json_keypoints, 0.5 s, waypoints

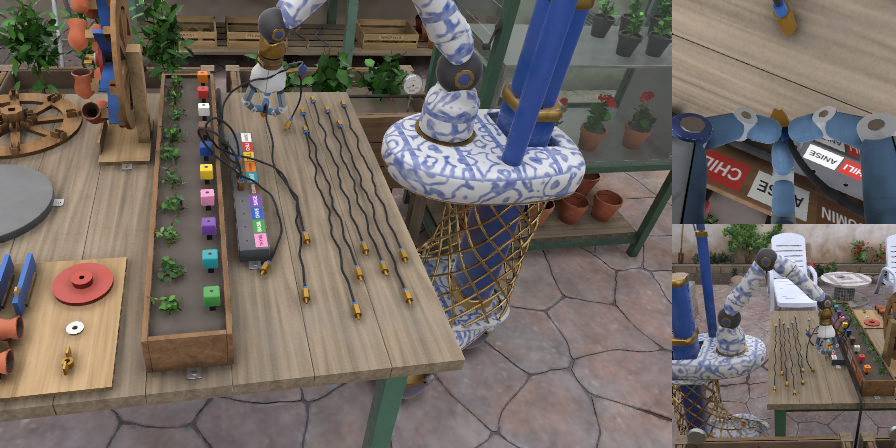R 521 -100 79, 5 -23 -97, 23 95 -21, 8, tips 0 -11 131, 11 6 132, -11 5 130. Base. Camera 677 1229 805, -21 -75 -63, -97 20 9
{"arm": {"points": [515.0, -72.1, 195.7, 518.2, -113.0, 82.1, 524.6, -86.5, 76.2], "thumb": [0.0, -11.3, 131.3], "index": [10.9, 6.3, 131.7], "middle": [-10.6, 5.4, 130.2]}, "base": [0.0, 0.0, 0.000]}

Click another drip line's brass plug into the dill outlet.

{"arm": {"points": [523.2, 2.9, 221.0, 533.8, -10.1, 101.8, 549.2, 2.5, 103.4], "thumb": [0.0, -5.3, 127.3], "index": [0.9, 0.3, 124.7], "middle": [-1.6, 0.4, 125.2]}, "base": [0.2, -0.1, -0.001]}
